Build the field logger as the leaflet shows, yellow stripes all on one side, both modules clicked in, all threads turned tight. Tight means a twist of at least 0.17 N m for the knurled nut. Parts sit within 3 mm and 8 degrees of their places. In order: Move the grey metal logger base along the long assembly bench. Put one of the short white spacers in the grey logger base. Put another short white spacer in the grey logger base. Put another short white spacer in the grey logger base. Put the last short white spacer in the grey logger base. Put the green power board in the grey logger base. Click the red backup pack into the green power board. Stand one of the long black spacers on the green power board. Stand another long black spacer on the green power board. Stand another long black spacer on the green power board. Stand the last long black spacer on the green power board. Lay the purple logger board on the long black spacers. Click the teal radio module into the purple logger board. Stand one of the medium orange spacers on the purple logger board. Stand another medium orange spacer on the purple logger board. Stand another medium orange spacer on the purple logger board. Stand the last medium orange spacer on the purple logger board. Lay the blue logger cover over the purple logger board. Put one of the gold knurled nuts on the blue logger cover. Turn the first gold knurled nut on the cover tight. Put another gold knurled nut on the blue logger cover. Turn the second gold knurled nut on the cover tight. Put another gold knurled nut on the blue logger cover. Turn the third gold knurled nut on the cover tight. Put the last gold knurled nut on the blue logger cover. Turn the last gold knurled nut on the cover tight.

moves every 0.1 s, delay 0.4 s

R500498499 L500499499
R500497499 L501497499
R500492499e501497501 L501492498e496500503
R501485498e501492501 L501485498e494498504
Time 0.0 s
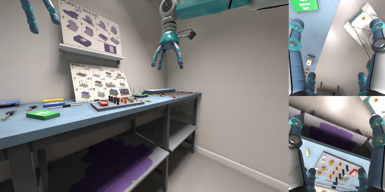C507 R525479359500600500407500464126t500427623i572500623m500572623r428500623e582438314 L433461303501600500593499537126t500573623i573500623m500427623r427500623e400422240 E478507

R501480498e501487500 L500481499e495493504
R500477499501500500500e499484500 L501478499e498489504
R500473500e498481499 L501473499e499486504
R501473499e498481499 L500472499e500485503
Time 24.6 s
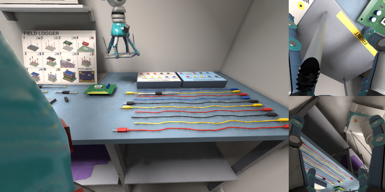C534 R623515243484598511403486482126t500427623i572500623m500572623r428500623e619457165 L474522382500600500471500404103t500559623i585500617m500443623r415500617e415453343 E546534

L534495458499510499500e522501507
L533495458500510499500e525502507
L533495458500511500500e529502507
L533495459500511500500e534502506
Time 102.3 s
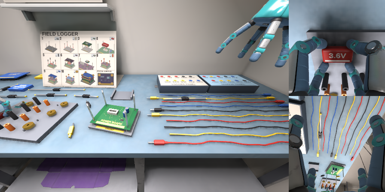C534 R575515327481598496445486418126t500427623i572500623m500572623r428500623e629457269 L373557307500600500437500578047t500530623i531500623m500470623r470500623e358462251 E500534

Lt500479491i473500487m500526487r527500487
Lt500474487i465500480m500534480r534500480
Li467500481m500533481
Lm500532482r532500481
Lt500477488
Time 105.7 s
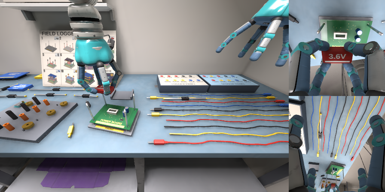C534 R575515327481598496445486418126t500427623i572500623m500572623r428500623e628457269 L471534314500600500584500554038t500526622i526500622m500475622r475500622e403461294 E500534

hold
hold
hold
hold
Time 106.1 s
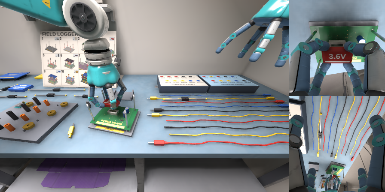C534 R575515327481598496445486418126t500427623i572500623m500572623r428500623e629457269 L472548314500600500585500553038t500526622i526500622m500475622r475500622e407468295 E500534

L500502499501499500500
L500506499501498499500
L500507499
L499505499
L499502499
hold
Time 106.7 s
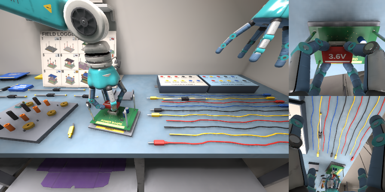C534 R575515327481598496445486418126t500427623i572500623m500572623r428500623e629457269 L472549314500600501584499554038t500526622i526500622m500475622r475500622e407470295 E500534

hold
L500503499
L500507499
L500509499
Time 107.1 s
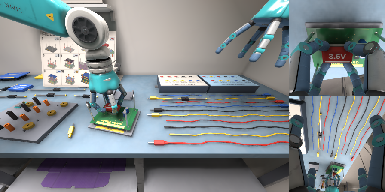C534 R575515327481598496445486418126t500427623i572500623m500572623r428500623e628457269 L472551314501600501584498555038t500526622i526500622m500475622r475500622e407471295 E500534

L499512499
L499514499
L499516499
L499513499
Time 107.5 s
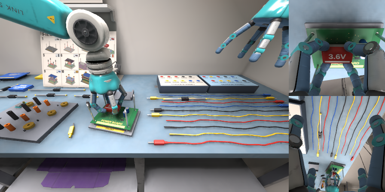C534 R575515327481598496445486418126t500427623i572500623m500572623r428500623e629457270 L472552314501600501584498555038t500525622i526500622m500475622r475500622e407472295 E500534

hold
L499513498
hold
L499512498
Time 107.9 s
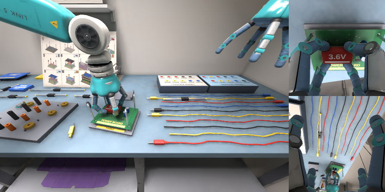C534 R575515327481598496445487418126t500427623i572500623m500572623r428500623e629457270 L472554314501600502584498555038t500526622i526500622m500475622r475500622e407473296 E500534

L499507498
L499501498
L499497498
L499494498
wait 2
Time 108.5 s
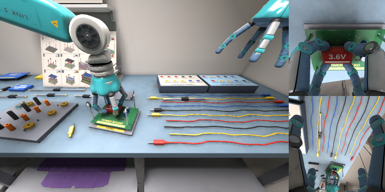C534 R575515327481598496445486418126t500427623i572500623m500572623r428500623e628457269 L472553314501600501584498555038t500526622i526500622m500475622r475500622e407473295 E500534

hold
hold
hold
hold
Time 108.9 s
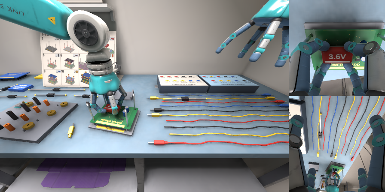C534 R575515327481598496445486418126t500427623i572500623m500572623r428500623e629457269 L472552314501600501584499555038t500526622i526500622m500475622r475500622e407472295 E500534

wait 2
L500500499
L500503499t500482492i475500487m500525487r525500487
Lt500494498i491500497m500509497r509500497
Lt500501500i501500500m500499500r499500500
Lt500502500i502500500m500498500r498500500
Lt500503500i503500500m500497500r497500500
Lt500504500i504500500m500496500r496500500
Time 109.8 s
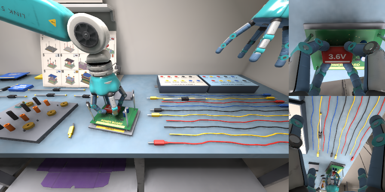C534 R575515327481598496445486418126t500427623i572500623m500572623r428500623e629457269 L472553314501600501584499555038t500526622i526500622m500475622r475500622e407473295 E500534

Lt500505500i505500500m500494500r494500500
Lt500505500i506500500m500494500r494500500
Lt500502501i505500501m500497501r496500501
Lm500498501r499500501
Li500500501m500498501
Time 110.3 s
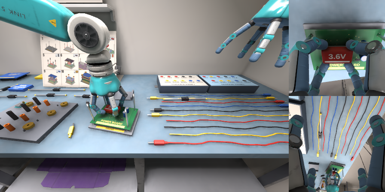C534 R575515327481598496445486418126t500427623i572500623m500572623r428500623e629457269 L472553314501600501584499555047t500531623i530500623m500470622r471500623e407473295 E500534

L500495499i499500500
L500492499
L500491499
L500491499m500501500
L500493500
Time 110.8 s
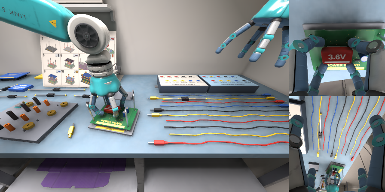C534 R575515327481598496445486418126t500427623i572500623m500572623r428500623e629457269 L472553314501600501584499555054t500533624i535500623m500466623r466500623e407473295 E500534

hold
hold
hold
L499485499t500490500i491500500m500509500r509500500
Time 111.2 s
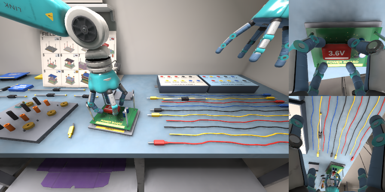C534 R575515327481598496445486418126t500427623i572500623m500572623r428500623e629457269 L472550313501600501584498555054t500533624i534500623m500466623r467500624e406471295 E500534

L497470499500501501500t500487500i488500500m500512500r513500500
L486464500499506501500t500487500i488500500m500513500r513500500
L471466501499512501500t500493499i494500499m500506499r507500499
L457478502500518501500i494500499m500505499r505500499
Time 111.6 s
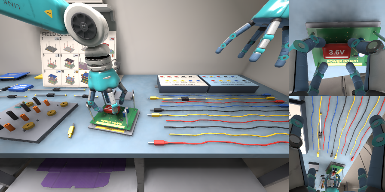C534 R575515327481598496445486418126t500427623i572500623m500572623r428500623e629457269 L472549314501600501584499555053t500533624i534500623m500467623r467500624e406471295 E500534

L449491503500522500500t500496498i495500498m500505498r506500498
L446498502499523500500t500491496i488500495m500512495r512500495
L446499503500523500500t500499499i498500499m500502499r502500499
L446499503500524500500t500494498i491500497m500509497r509500496e468493473
